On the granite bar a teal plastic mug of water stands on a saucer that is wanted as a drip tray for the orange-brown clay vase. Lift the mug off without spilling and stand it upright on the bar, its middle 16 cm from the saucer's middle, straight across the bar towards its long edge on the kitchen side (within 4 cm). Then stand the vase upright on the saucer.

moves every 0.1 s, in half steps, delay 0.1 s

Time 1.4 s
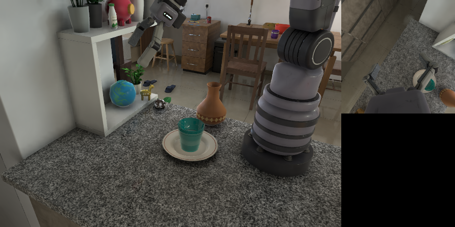C529 R483528363442581490470491595092

hold
R505510507498506499500
R514524519498514499500
R521538532496524498500
R526548540495534497500
R532556545494546494500
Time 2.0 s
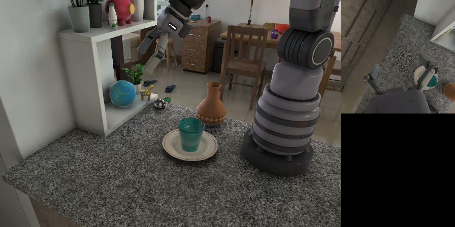C529 R486533367442581494480493598092

R537562550490558492500
R539564553488568493500
R538566555489572492500
R538566555489574492500
R539566553489576492500
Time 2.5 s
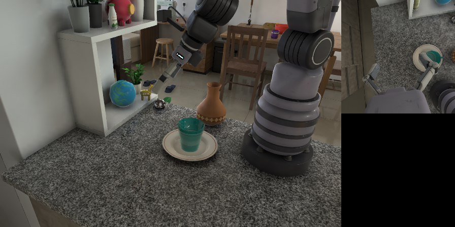C529 R497552382454586520541501591092

R539566553489576492500
R539566553489576492500
R543570555489576492500
R545574559487574491500
R544576561489568492500
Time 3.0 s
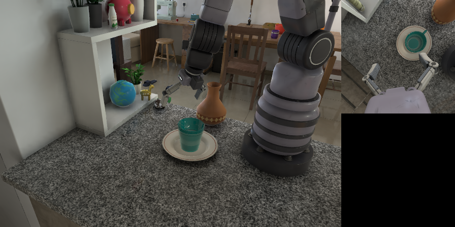C529 R508571398482592534591503540092

R543576558492556493500
R532564545496536495500
R519548531
R509532516
R503518506499500502500
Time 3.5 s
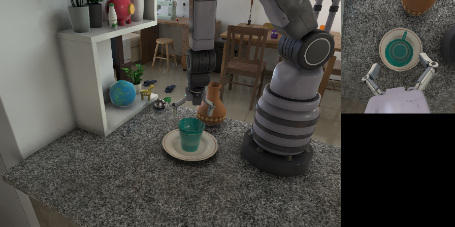C529 R517587410499595533600500506092

R499508502
hold
hold
R499502502
R498520504
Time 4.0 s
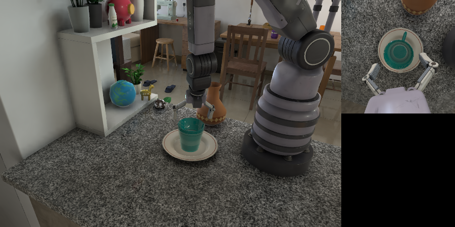C529 R517590411498595532600500506092

R498540508
R498548512
R497546514498500499488
R499532511
R499518506
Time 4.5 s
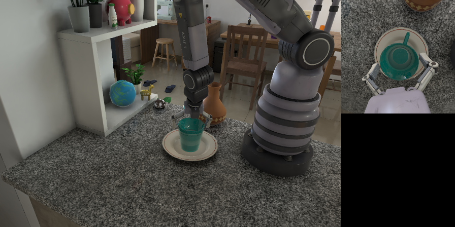C529 R517601414499595532600499506091

hold
R500502500
hold
hold
hold
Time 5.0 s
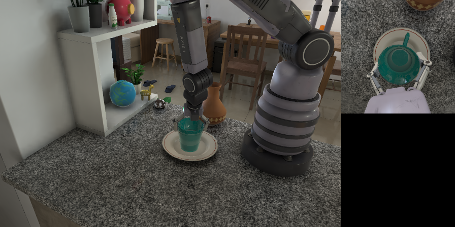C529 R517602414498595532600500506080

hold
R500484500
R500468500
R500464500
R502468501
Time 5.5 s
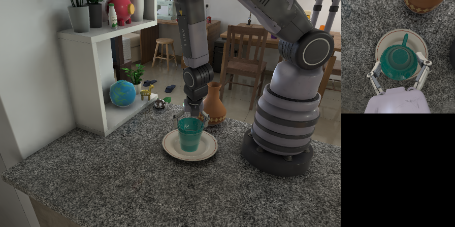C529 R517598414498595532600500506080

R502480501
hold
hold
hold
R498500499502500501512
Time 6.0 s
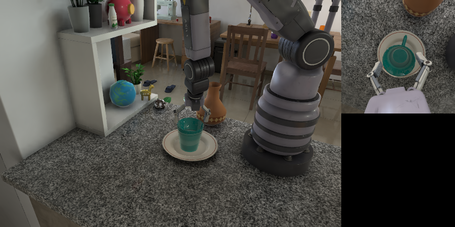C529 R517594414498595532600500506080

hold
R500500500500500500500
hold
hold
hold
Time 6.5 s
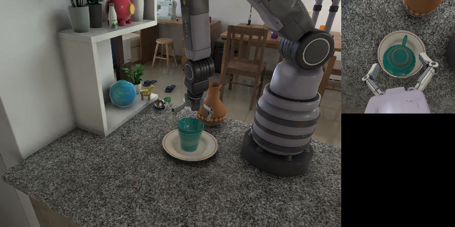C529 R517594414498595532600500506092

R500508500
R500522500
R500530500
R500530500
R499524502500500500485
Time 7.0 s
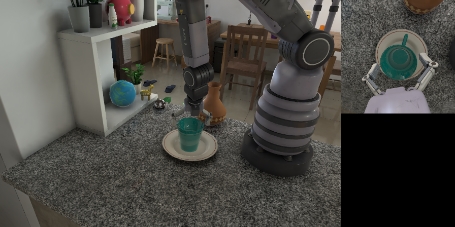C529 R517599414498595532600500506092

R499516502
R500508500
hold
hold
R500500500500500500497
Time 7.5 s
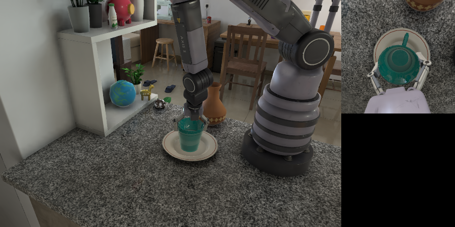C529 R517602414498595532600500506079

R500500500500500500497
hold
hold
R500484500
R500468500
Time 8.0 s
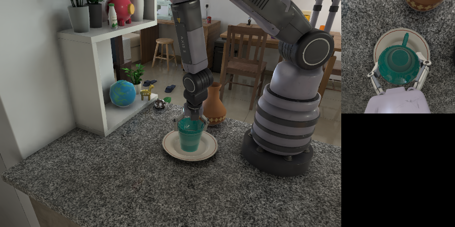C529 R517602414498595532600500506079

R500462500
R502466501
R502480501
R500494500
hold
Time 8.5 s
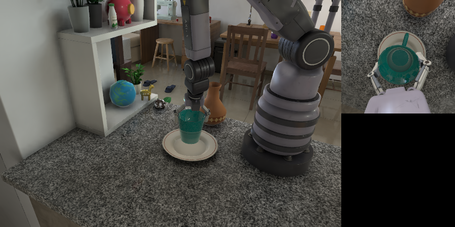C529 R517594415498595532600500506079

hold
R493498484500490500500
R485498469500480500500
R478500456500466500500
R473500446500452500500
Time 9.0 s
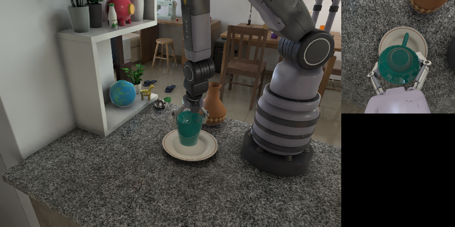C529 R515594411496595532599500513079

R472500443500444500500
R473500446500442500500
R477498451500442500500
R479498452500442500500
R478498453500442500500
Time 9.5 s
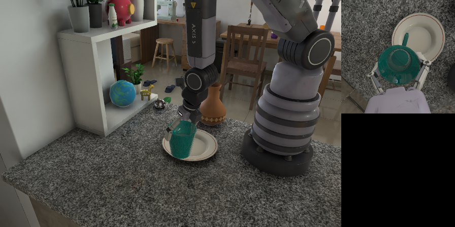C529 R508594397481595526580500560079

R478500453500442500500
R477500451500442500500
R477498451500442500500
R474498447500442500500
R472500443500444500500
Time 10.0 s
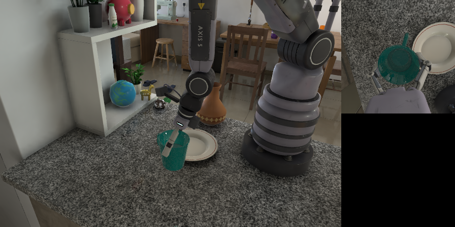C529 R501594382469595510530499595079

R475506445498450499500
R478512449498460499500
R483516465500478500500
R490518481499492502500
R498512492
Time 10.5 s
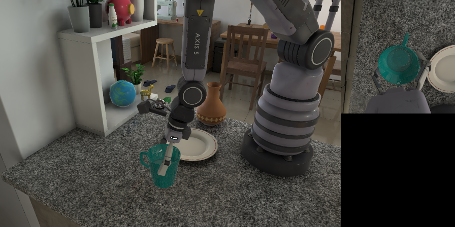C529 R495597370468595499494500600079

R499502497500500500500
R500498500
hold
R499500502
R499508502
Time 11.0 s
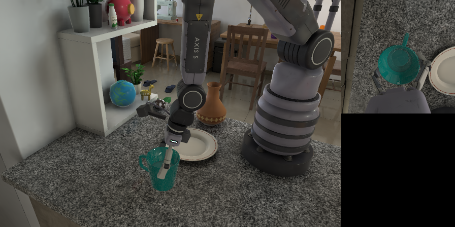C529 R495598369468595498494500600079

R500516500
R498518499
R498516499
R500512500
R500508500
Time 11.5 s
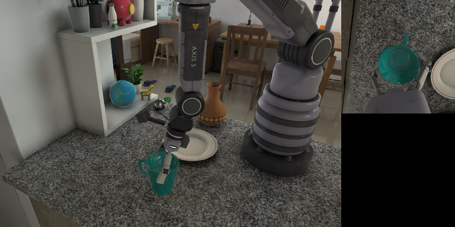C529 R494602369468595498494500600079

R500504500
hold
hold
R500502500500500500513
hold
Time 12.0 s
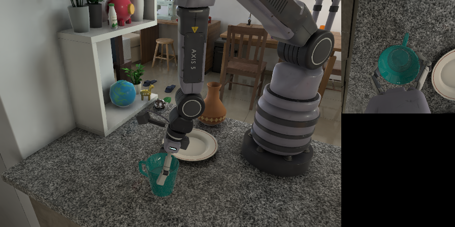C529 R494603369468595498494500600079

hold
hold
hold
hold
hold
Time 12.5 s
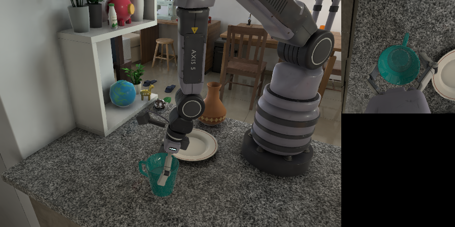C529 R494603369468595498494500600092

hold
R508478502
R516454504500502500500
R524434511500508500500
R530424524500520500500
R534432551500540500500
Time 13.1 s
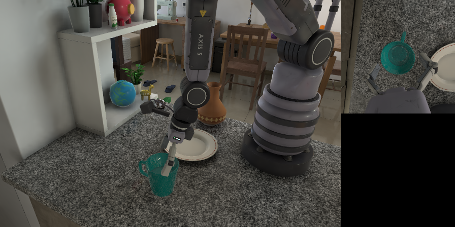C529 R497597370468595499496500600092

R533450577501556498484
R533464589501568498500
R534470592500576500500
R532476591500576500500
R533478589500578500500
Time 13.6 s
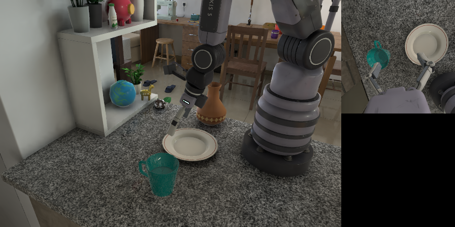C529 R507580390472595515549500587083

R535478586503578499500
R535476586503578499500
R539476587501578498500
R541478587500578500500
R545476589500578500500
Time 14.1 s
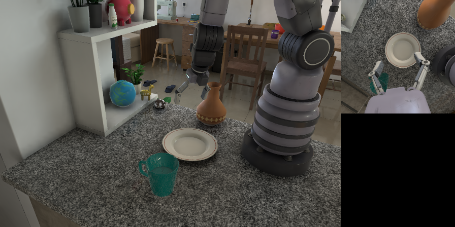C529 R516574414490595530595500531076

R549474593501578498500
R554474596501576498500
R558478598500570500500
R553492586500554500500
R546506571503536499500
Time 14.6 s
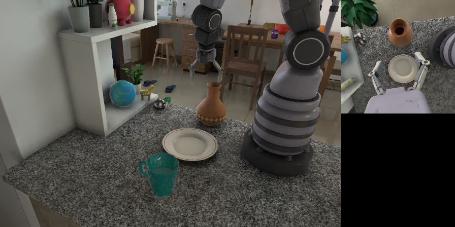C529 R529568437511595530594500467076

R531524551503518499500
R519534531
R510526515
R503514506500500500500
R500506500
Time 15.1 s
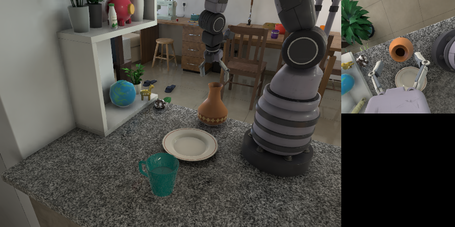C529 R538573452517595527584500446076

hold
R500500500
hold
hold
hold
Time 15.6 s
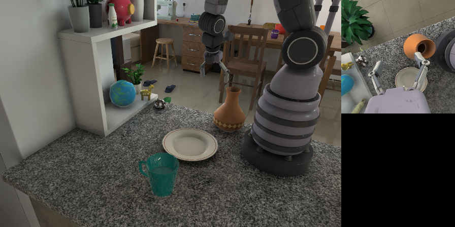C529 R538573453517595527584500445076

hold
hold
R513500493501528498500
R523500487502556496500
R526500487501568494500
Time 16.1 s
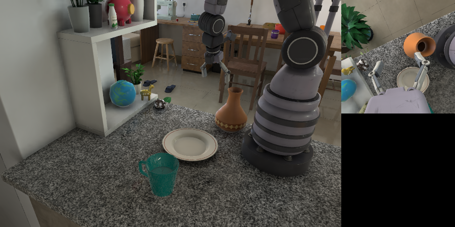C529 R540573452522594524575500434076

R525500488501572494500
R522500489501576494500
R520500488501576494500
R520500488501576494500
R522500489501574494500
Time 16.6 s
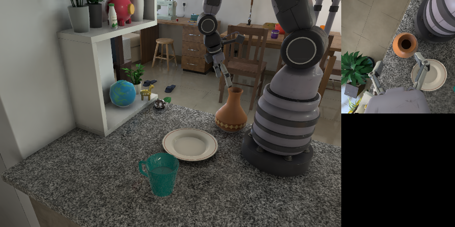C529 R546573448538593503514498401076

R523500487501574494500
R524500486503570495500
R520500488503546495500
R516500493499522497500
R509500496
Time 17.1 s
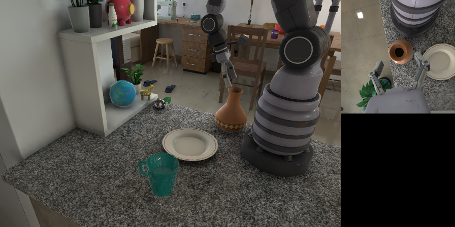C529 R552573446538591483460500409076

hold
hold
hold
R507518495
R514536492503500499500
R516542491
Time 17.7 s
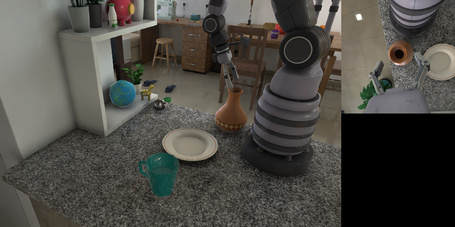C529 R554575445538591481457499410076

R518540492500500500460
R513530493500500500460
R506516497500500500461
R503506499
hold
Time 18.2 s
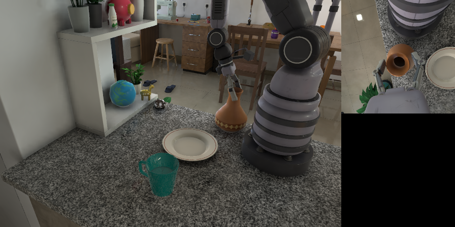C529 R557584443538591482457501410060

hold
hold
hold
hold
R500490500
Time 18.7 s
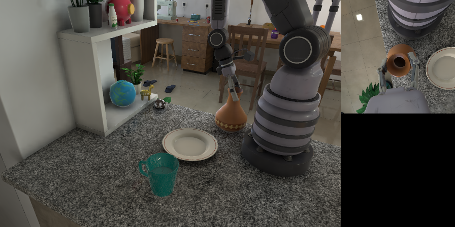C529 R557584443538591482457501410049

R500478500
R500468500
R500462500
R500466500
R500476500
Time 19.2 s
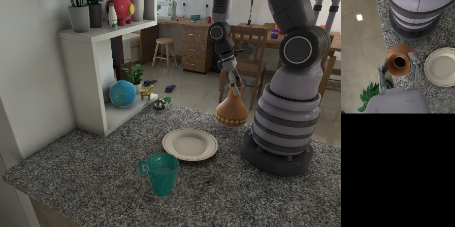C529 R557578443538591482457501410049

R500486500
hold
hold
hold
R487498491500506500500
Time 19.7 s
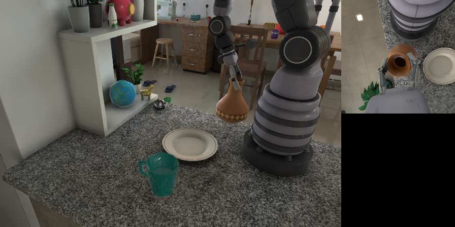C529 R557574443538591482457500410049

R473498478500516500500
R457498465500530500500
R446500457500544500500
R443500455500552500500
R443498455500556500500
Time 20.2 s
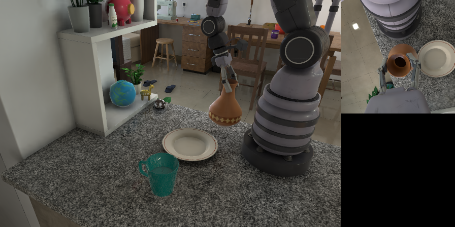C529 R549574436534591474438501421049

R444498456500560500500
R446500457500560500500
R443500458502560501500
R443498458502558501500
R443500455499556502500
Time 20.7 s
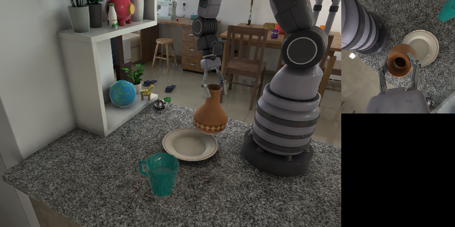C529 R533575424516591461406501465049

R441504454499554502500
R449514460500544500500
R460524469500530500500
R474530481500516500500
R486530492
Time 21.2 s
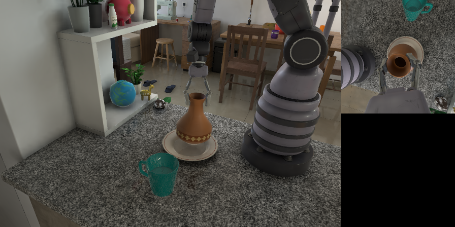C529 R519578412497590457400500508049

R495522497
R498512499
R500504500
hold
hold
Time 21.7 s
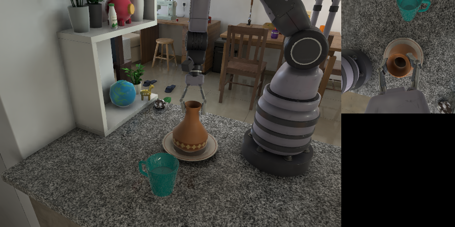C529 R517583411496590458400501510049

R500502500500500500530
hold
hold
hold
hold
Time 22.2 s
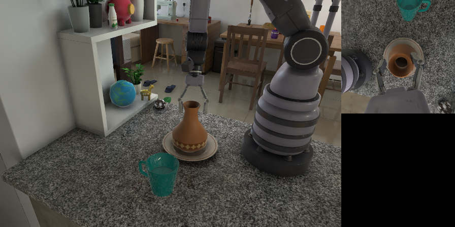C529 R517583411496590458400501510065

hold
hold
hold
R502492505
R502474513
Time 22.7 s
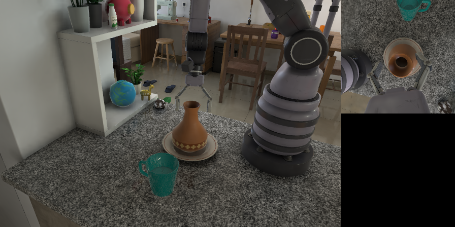C529 R517583411496590458400501510080

R501454519
R501438528
R504430534
R504430534
R502440529501500498500
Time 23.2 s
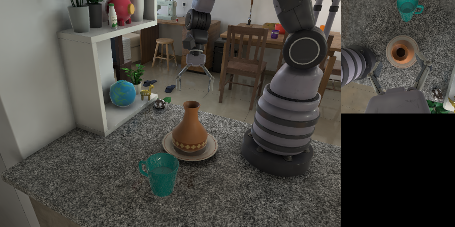C529 R518568418496590457401500510080

R502456522
R502476513
R500490504
R500498500
hold
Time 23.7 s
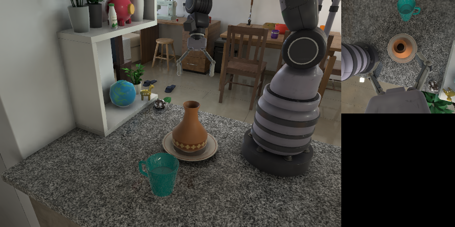C529 R518559422496591458401501510080

hold
hold
hold
hold
hold
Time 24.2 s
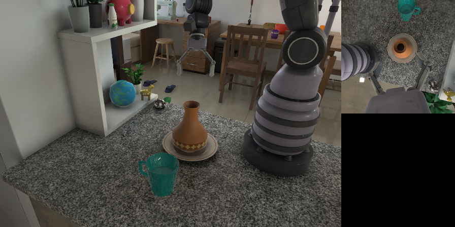C529 R518559422496590458401501510080

hold
hold
hold
hold
hold
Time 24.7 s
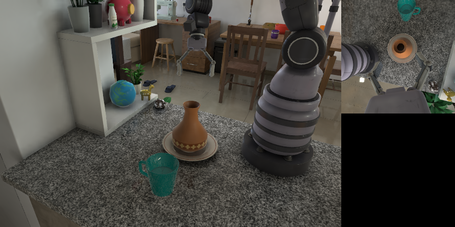C529 R518559422496590458401501510080

done
